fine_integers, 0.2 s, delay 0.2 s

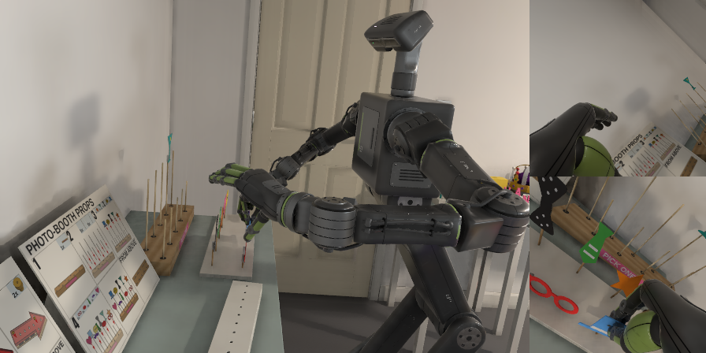R 398 -232 845, 6 -1 -100, 100 -4 6, 0, tips 14 40 124, 24 50 126, 6 53 126, -10 40 63, -21 39 57. L 446 423 1107, 55 -56 -62, -44 44 -79, 96, tips 15 12 123, 21 -106 124, 4 -106 125, -13 -107 122, -28 -104 102. Base. Camera 452 1233 1371, -6 -97 -24, -100 5 8
39822,-23214,84548,22336,21425,601,0,1432,3978,12419,2350,5010,12563,593,5297,12576,-972,4015,6321,-2080,3909,5710,44638,42300,110666,-9727,23728,-11560,9600,1502,1199,12308,2110,-10566,12424,397,-10620,12530,-1254,-10689,12155,-2814,-10437,10222,0,0,0

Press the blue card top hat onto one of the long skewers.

39910,-23241,86599,22340,21428,592,46,1632,5278,11919,2250,4457,12343,535,4516,12217,-966,4013,5843,-2069,3937,5349,44612,42305,110675,-9718,23729,-11542,9600,1502,1196,12309,2112,-10564,12424,397,-10617,12531,-1256,-10692,12153,-2816,-10435,10224,0,-9,-6
